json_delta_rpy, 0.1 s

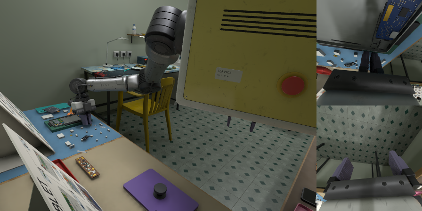R 448 -35 908, 0 0 -100, 0 -100 0, 94. L 146 638 868, -11 -29 -95, 93 -36 0, 7. Base. Camera -499 28 1310, 87 34 -37, 40 -91 9

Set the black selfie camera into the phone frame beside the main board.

{"left": {"position": {"x": -3.1, "y": 4.0, "z": 8.6}, "rotation": {"roll": 0.0, "pitch": 0.0, "yaw": 3.2}, "grip": 0.07}}
